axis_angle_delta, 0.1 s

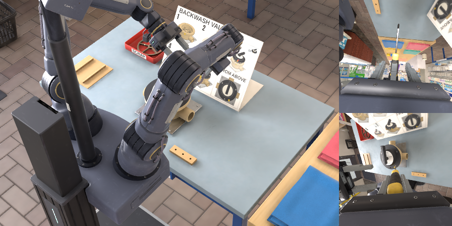R 396 -163 341, 0 50 -87, 0 -87 -50, 29. L 397 -83 357, 0 -83 -56, 100 0 0, 56. Base. Camera -645 -980 1540, 50 47 -73, 65 -76 -5

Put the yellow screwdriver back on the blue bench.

right position: 0.0 0.0 0.0; rotation: 0.94 0.28 0.21 0.1; gripper: 0.0
left position: 0.0 -3.1 -2.2; rotation: -0.95 0.30 0.12 0.5
base: 0.0 0.0 0.0
